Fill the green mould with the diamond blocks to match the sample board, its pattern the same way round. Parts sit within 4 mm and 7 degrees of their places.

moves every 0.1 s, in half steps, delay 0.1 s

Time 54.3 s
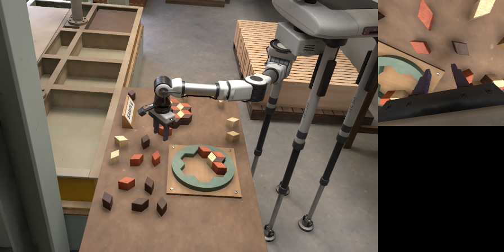C537 R486735544501600501433500574050e577680558

R429524536499480502500
R456526521500488500500
R477518510
R490508503
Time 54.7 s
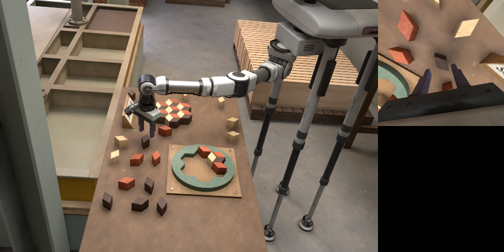C537 R474739550502600500424501565050e562683569

hold
hold
hold
R500508500
R501518498
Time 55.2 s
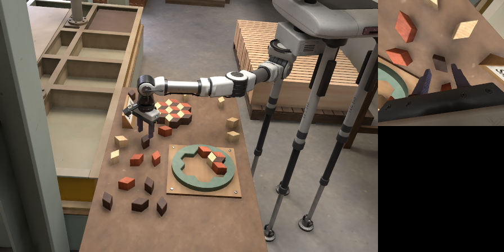C537 R473740551501600500424501566050e560684570

R501528498
R501528498
R500522500
R500512500499500502500
